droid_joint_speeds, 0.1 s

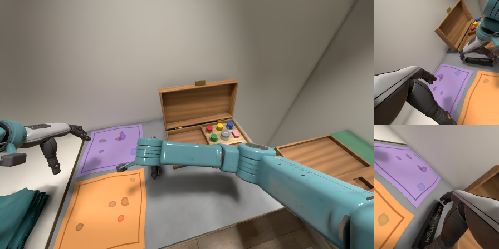R joints 64 6 -75 93 17 -92 76, 516 32 22, 0 0 -100, 100 -4 0, 96, tips 15 -28 114, 21 121 114, 4 121 115. L joints 48 48 -21 121 58 -90 18, 502 250 169, 0 0 -100, -91 42 0, 96, tips 15 12 123, 21 -106 124, 4 -106 125. Torso joints 244. Base. Head -14 43. Camera 174 -20 523, 70 -18 -69, -25 -97 0

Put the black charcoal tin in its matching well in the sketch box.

[-0.02, 0.01, -0.01, -0.02, -0.02, 0.03, 0.00, 0.00, 0.000, 0.000, 0.000, 0.000, 0.000, 0.000, 0.000, 0.000, 0.000, 0.00, 0.00, 0.00, 0.00, 0.00, 0.00, 0.00, 0.00, 0.000, 0.000, 0.000, 0.000, 0.000, 0.000, 0.000, 0.000, 0.000, 0.000, 0.000, 0.000, 0.00, 0.00, 0.00]
